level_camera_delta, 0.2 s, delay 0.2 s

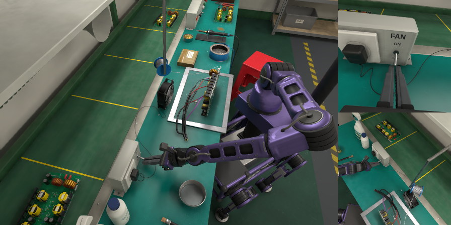R -89 806 440, -79 57 21, 26 0 97, 3. Camera 840, 1 75 66, 100 -1 0

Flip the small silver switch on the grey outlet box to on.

R500475500500500500503
